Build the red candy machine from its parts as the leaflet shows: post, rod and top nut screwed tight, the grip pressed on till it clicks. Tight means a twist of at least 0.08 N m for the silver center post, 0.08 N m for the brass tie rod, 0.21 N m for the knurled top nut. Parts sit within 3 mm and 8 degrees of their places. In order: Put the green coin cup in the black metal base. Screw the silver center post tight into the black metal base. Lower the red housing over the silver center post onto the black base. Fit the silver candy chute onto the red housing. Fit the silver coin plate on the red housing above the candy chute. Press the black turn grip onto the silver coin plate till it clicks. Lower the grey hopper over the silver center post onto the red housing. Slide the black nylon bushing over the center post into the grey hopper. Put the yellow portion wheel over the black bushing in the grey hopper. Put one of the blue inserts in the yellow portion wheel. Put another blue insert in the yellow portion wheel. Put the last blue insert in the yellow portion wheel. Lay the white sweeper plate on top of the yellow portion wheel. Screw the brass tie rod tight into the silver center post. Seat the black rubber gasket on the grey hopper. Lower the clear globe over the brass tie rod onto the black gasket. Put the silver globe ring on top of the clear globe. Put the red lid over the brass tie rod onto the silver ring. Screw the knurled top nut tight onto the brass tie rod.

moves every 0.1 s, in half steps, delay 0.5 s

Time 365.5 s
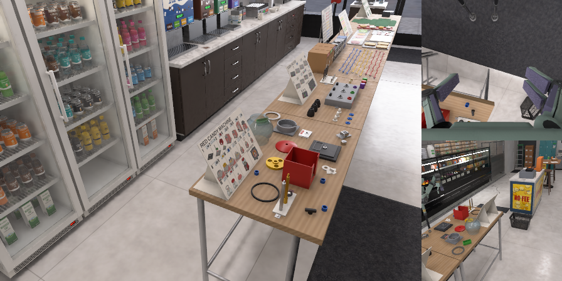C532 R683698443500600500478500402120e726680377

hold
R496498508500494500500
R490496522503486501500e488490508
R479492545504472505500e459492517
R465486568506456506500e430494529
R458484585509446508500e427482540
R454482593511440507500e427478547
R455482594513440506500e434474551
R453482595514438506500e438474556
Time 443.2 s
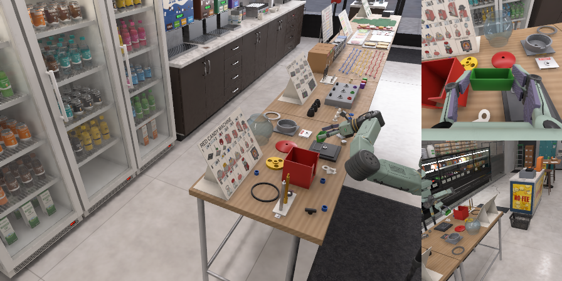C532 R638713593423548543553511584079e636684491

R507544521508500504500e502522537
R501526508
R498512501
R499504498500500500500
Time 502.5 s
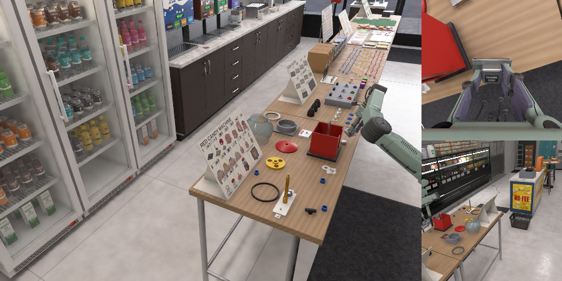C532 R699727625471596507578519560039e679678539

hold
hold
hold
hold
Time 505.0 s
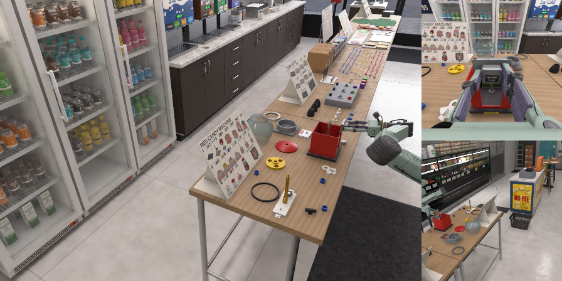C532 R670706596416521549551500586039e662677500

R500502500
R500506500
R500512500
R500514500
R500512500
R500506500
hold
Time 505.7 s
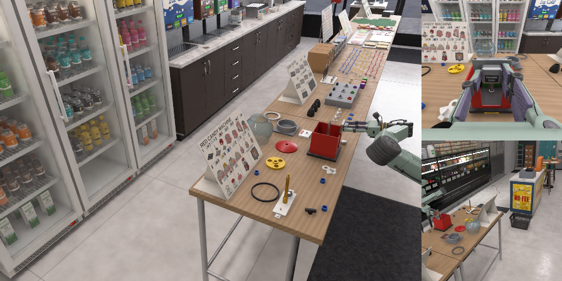C532 R670706596416521549551500586039e662677500

R500500500502500499500
hold
hold
R500508500
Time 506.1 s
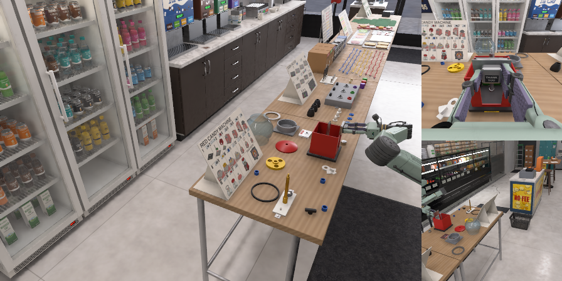C532 R670709596416521550551500586039e661678501

R500522500
R500540500
R500556500
R500564500
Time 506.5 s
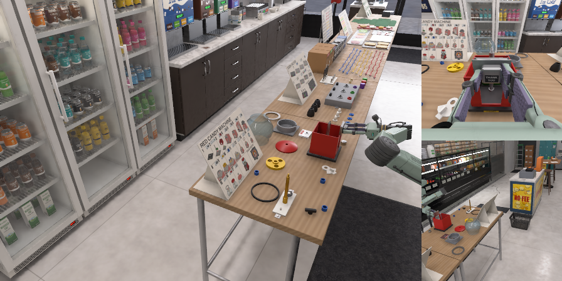C532 R670709596416521550551499586039e661678501

R500568500
R500568500
R499564498e497526522
R502556499
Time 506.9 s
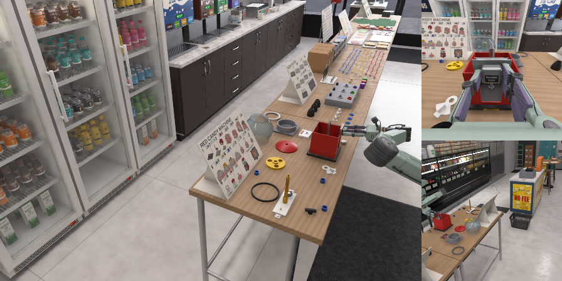C532 R670715596416521550551499586039e660681503

R500542500
R500524500
R500512500
hold
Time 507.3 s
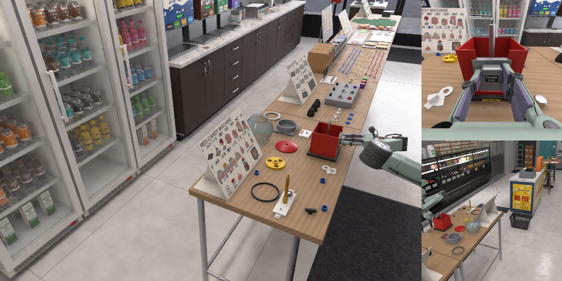C532 R670731596416520550551499586039e659688508

hold
hold
R499500498500500500517
hold
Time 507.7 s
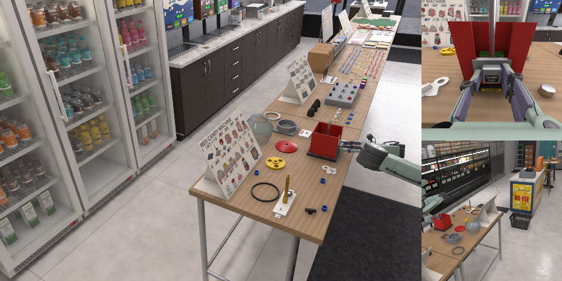C532 R670737596416521550551499586039e658691510

hold
hold
hold
hold
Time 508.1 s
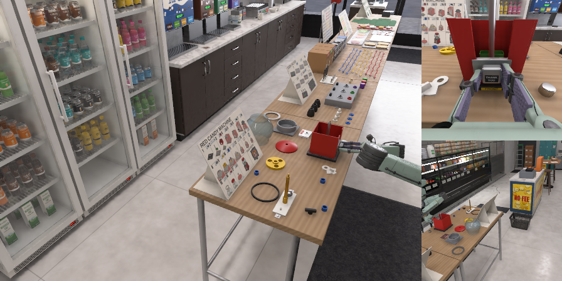C532 R670737596416521550551499586041e658691510

hold
hold
R507498496
R516496491
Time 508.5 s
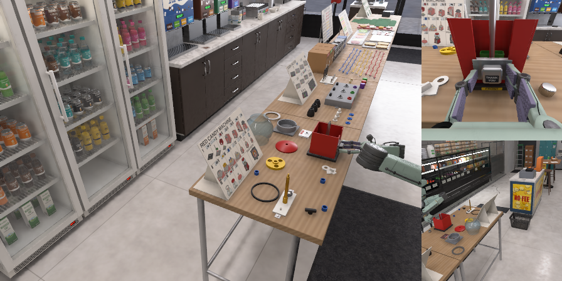C532 R670737596416521550551499586056e658691510

R532492483e514478517
R544488481496500495538e521464520
R548484499489500487500e519472521
R545482523483498474500e511492520
R534482554476500464500
R527480577471502457500
R524478589470502453500
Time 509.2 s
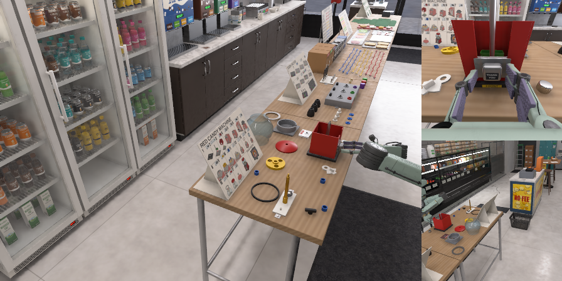C532 R676736593416522550551499586057e661687513

R525478591472502452500
R523478591472502452500
R521478592472502452500
R519484586473502456500
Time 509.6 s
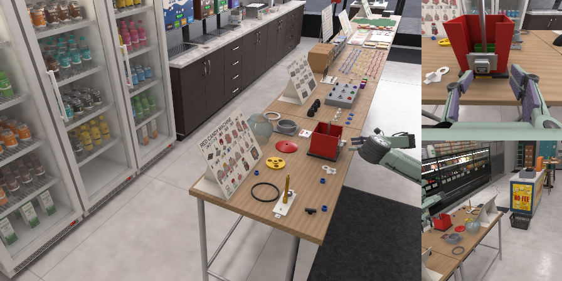C532 R684732603425549544551501586088e663687518

R519490578476502459500
R513500553484502471500
R508504531490502482500
R502506512
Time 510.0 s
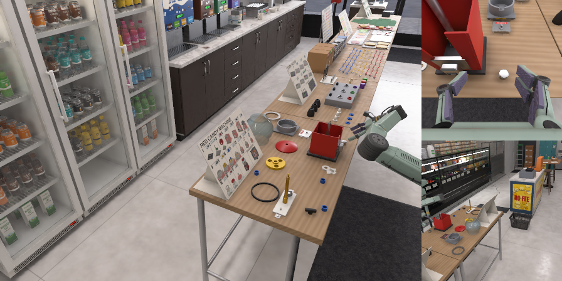C532 R689727622447580530552502586094e669690531

hold
hold
hold
hold
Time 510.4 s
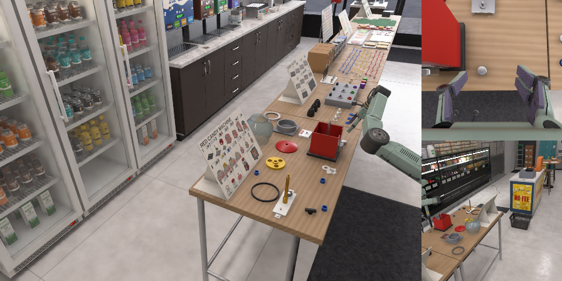C532 R692726633467592519553502585094e677692542

hold
R499498503
hold
hold
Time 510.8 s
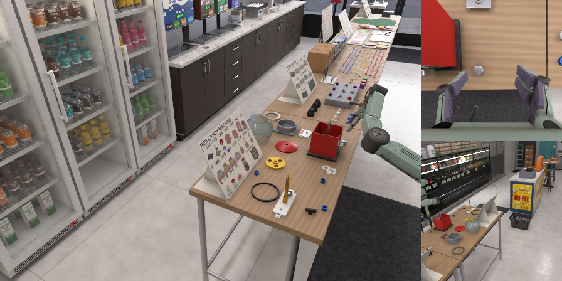C532 R692727634468593518553501585094e677693542

hold
B501500500
B508500500
B521500500
B537500500
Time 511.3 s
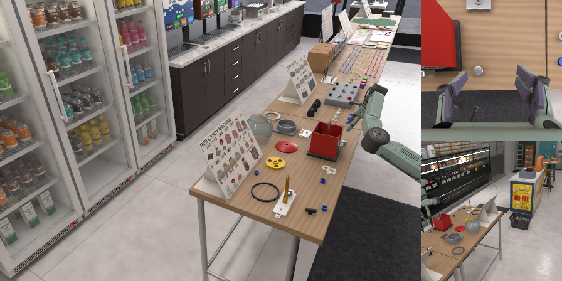C532 R692726634468593519553502585094e677692543

B550500500
B557499500
B561499500
B561499500
B554500500
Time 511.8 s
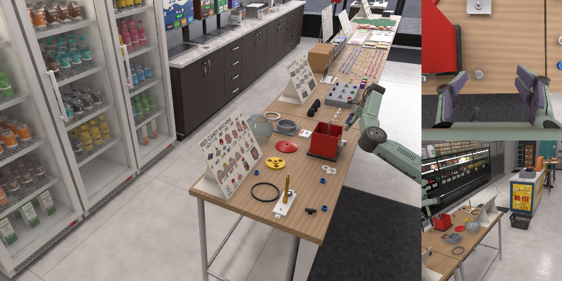C532 R683726640468593519553501585094e670692547

B546500500
B532500500
B516500500
hold
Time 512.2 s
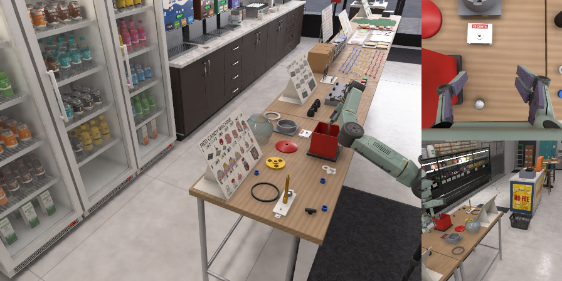C532 R663727651468593518553502585094e649693559

hold
hold
hold
hold
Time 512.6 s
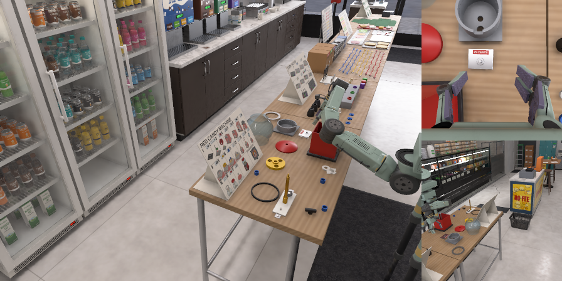C532 R650727659468593518553502585094e636693567

hold
R489504499496500493500
R476508497491502484500
R458516493483502472500
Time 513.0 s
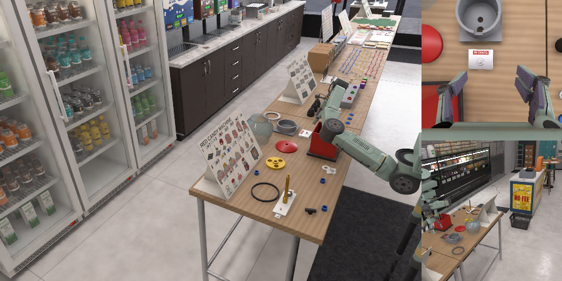C532 R651726658468593519553501585094e636692566

R444522491478502465500e499514504
R444530491478502465500e504508507
R456530493484502471500
R473524496491502484500
R489518497496500493500
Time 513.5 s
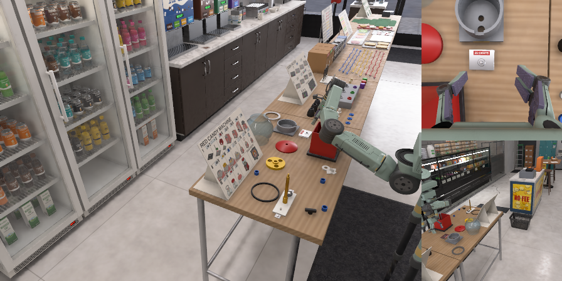C532 R646728657478597512554501584094e636694567

R498510501
R500504500
hold
hold
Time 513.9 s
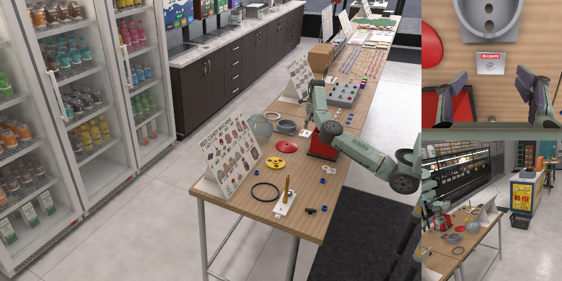C532 R637734656499600501556500583094e636697569

hold
hold
hold
R502500499
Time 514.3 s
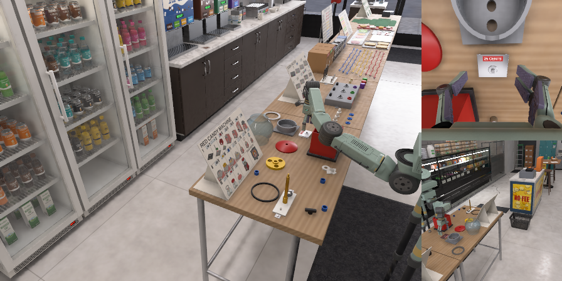C532 R636735656500600500555500583094e636698569

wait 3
R501508502
R501518502
R501532504
R499542504
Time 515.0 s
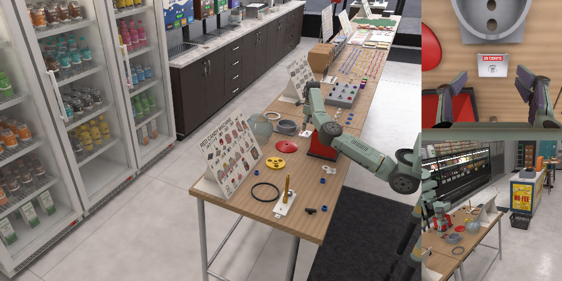C532 R637735656500600500555500583094e636698569

R499542503
R498534501
R498522501
R500512500
R500506500
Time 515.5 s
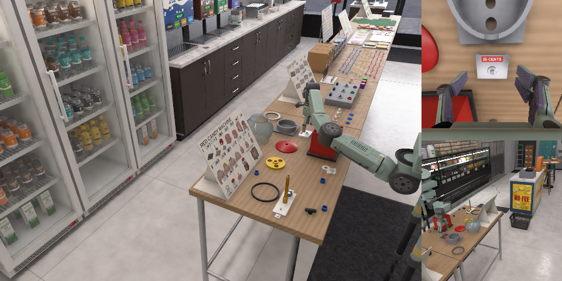C532 R637740656500600500555500583094e635701569

hold
R500500500500500500471
hold
hold
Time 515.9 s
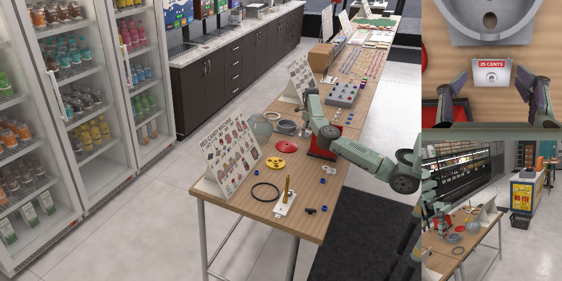C532 R637746657500600500555500583094e634704568

hold
hold
hold
hold
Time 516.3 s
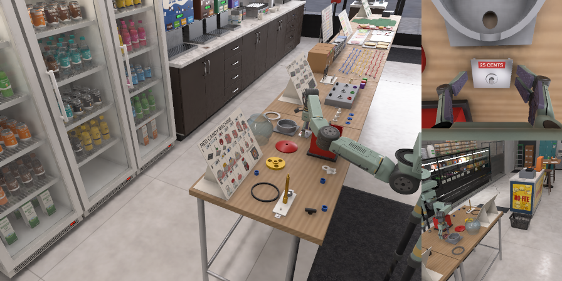C532 R637747657500600500555500583090e634704568

hold
hold
hold
R500492500
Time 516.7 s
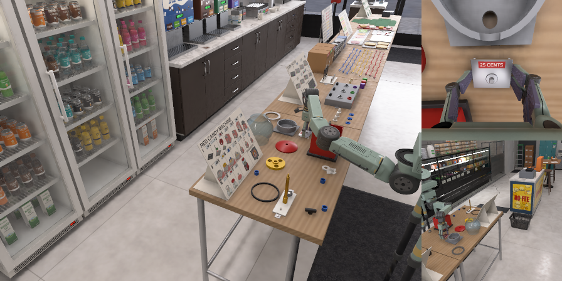C532 R637747657500600500555500583077e634704568

R500482500503500501500
R503462501505500509500
R505444503509500516500
R513422506518498530500
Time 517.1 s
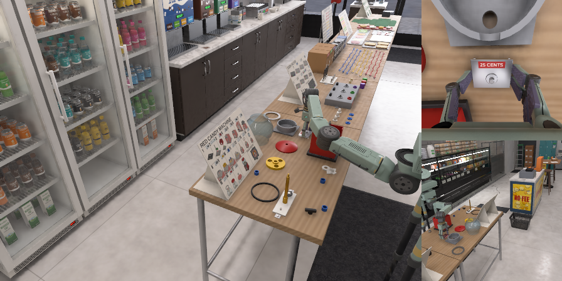C532 R637747657500600500555500583077e634704568

R516412510524498541500
R520404510528498548500
R518406511531498549500
R518402511531498551500
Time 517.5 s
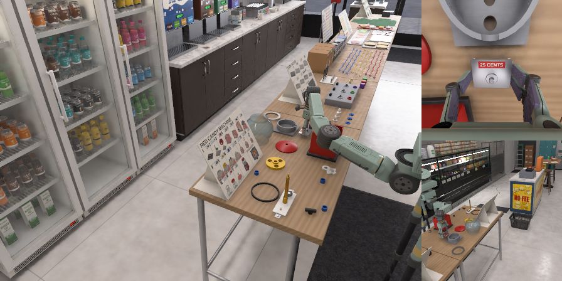C532 R637738657492600505555500583077e634699567

R520402510531498549500e522446489
R520402510531498551500e521466500
R520406510531498551500e517484507
R520406510531498549500e518486511
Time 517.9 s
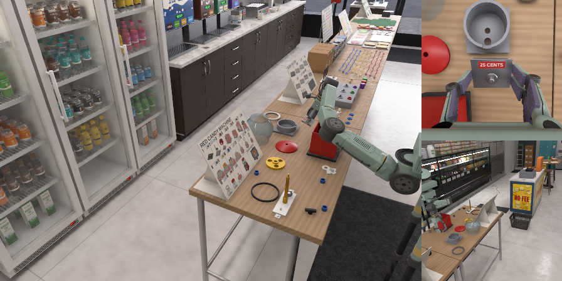C532 R641720659462590522553502584077e636686562

R520412508529498545500e521478508
R514434506522500535500e517486507
R510456505514500523500e507504510
R503478503506500513500e501510508
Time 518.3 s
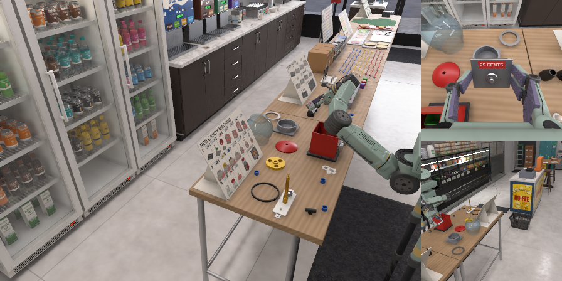C532 R645700661433563539552502586077e640678561

hold
hold
hold
B498502500
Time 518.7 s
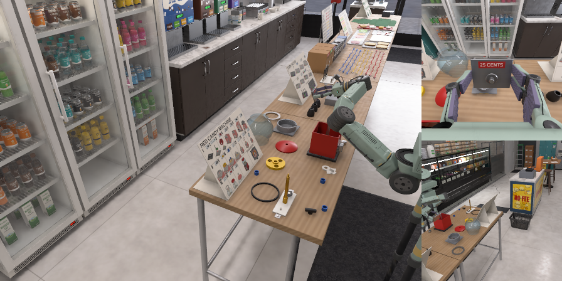C532 R648686663420538546551501586077e643676563

B493506500
B487513500
B481520500
B475527500
B470532500
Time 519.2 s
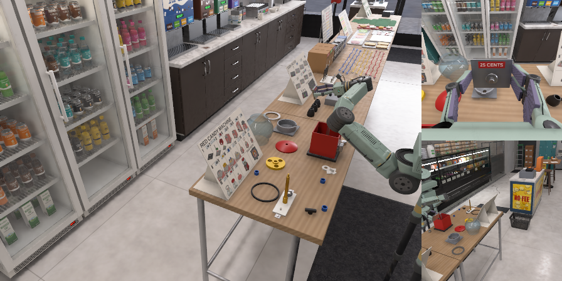C532 R648685663419535547551502586077e643676563

B466536500
B462540500
B461541500
B460542500
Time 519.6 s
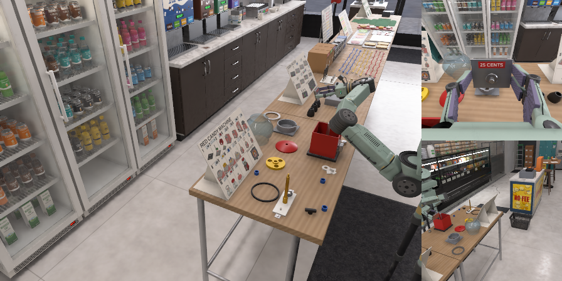C532 R650685655419536547551502586077e645676553

B461541500
B463539500
B466536499
B470533499
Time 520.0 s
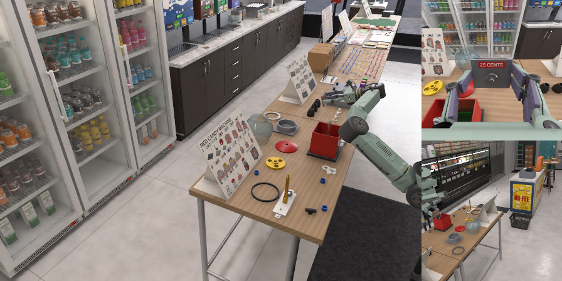C532 R656685631419536547551502586077e650676532

B475527500
B480520500
B486514500
B494507500
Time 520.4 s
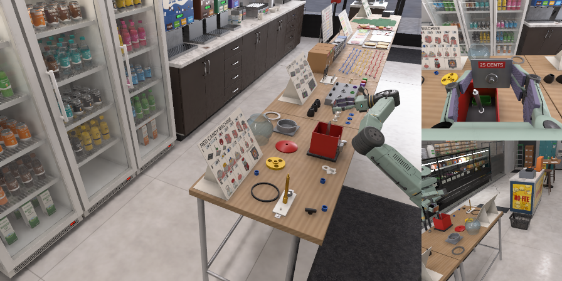C532 R661685611419535547551502586077e656676509

hold
hold
hold
hold
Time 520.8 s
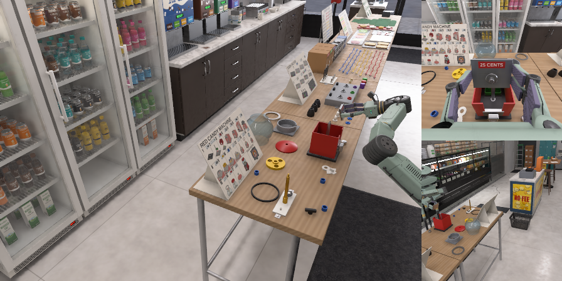C532 R664685597419535547551502586077e659676497

hold
hold
R503512501504500507500
R505528503511500515500
